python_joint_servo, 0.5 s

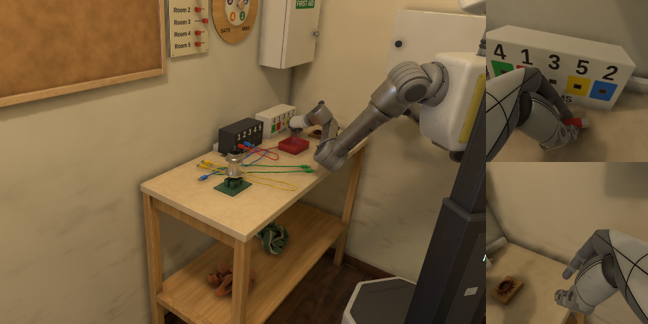R joints 28 8 -54 124 -16 -102 107, 545 41 992, 37 53 -77, 82 -57 0, 9, tips 16 32 134, 17 69 136, 6 47 80, -11 43 72. L joints 22 24 -25 87 -13 -64 116, 751 307 844, 60 -29 -74, -43 -90 0, 3, tips 16 -36 134, 17 -62 135, 7 -47 71, -11 -45 63. Torso joints 761. Base. Camera -927 1029 1511, 87 -23 -43, -24 -97 5
right.servo_j([0.494, 0.145, -0.938, 2.163, -0.287, -1.785, 1.865])
right.gripper.move(0.009)
right.move_thumb(0.016, 0.032, 0.134)
right.move_index(0.017, 0.069, 0.136)
right.move_middle(0.006, 0.047, 0.080)
right.move_ring(-0.011, 0.043, 0.072)
left.servo_j([0.386, 0.419, -0.438, 1.515, -0.227, -1.109, 2.016])
left.gripper.move(0.003)
left.move_thumb(0.016, -0.036, 0.134)
left.move_index(0.017, -0.062, 0.135)
left.move_middle(0.007, -0.047, 0.071)
left.move_ring(-0.011, -0.045, 0.063)
torso.move(0.761)
base.move(0.000, 0.000, 0.000)

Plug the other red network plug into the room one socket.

right.servo_j([0.495, 0.144, -0.937, 2.164, -0.286, -1.787, 1.864])
right.move_index(0.016, 0.068, 0.135)
right.move_middle(0.006, 0.047, 0.081)
right.move_ring(-0.011, 0.043, 0.071)
left.servo_j([0.424, 0.313, -0.398, 1.627, -0.408, -1.516, 2.149])
left.gripper.move(0.000)
left.move_thumb(0.018, -0.062, 0.124)
left.move_index(0.021, -0.038, 0.124)
left.move_middle(0.007, -0.048, 0.068)
left.move_ring(-0.011, -0.046, 0.061)
torso.move(0.760)
